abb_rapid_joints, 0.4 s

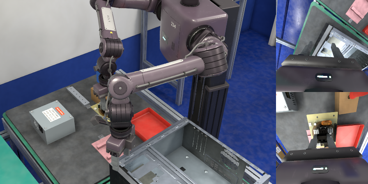R joints 105 0 -110 87 -71 15 72, 443 64 156, 1 -1 -100, -96 -28 0, 33. L joints 132 51 -145 77 -77 29 59, 524 455 250, 0 0 -100, -75 -67 0, 66. Torso joints 752. Base. Camera 810 1258 1183, -31 -73 -61, -93 38 2
T_ROB_R: MoveAbsJ [105.0,-0.5,-109.7,87.4,-71.0,15.3,71.7], vmax, fine, tool0;
T_ROB_R: g_MoveTo 32.6;
T_ROB_L: MoveAbsJ [132.4,50.7,-144.8,76.8,-76.8,28.5,58.8], vmax, fine, tool0;
T_ROB_L: g_MoveTo 65.9;
Set_torso [751.6];
Set_base [0.0,0.0,0.0];

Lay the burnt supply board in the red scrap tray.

T_ROB_R: MoveAbsJ [100.2,-6.5,-107.1,95.8,-71.1,7.9,85.9], vmax, fine, tool0;
T_ROB_R: g_MoveTo 16.8;
T_ROB_L: MoveAbsJ [132.4,50.7,-144.8,76.6,-76.8,28.6,58.8], vmax, fine, tool0;
Set_base [0.0,-0.1,0.0];
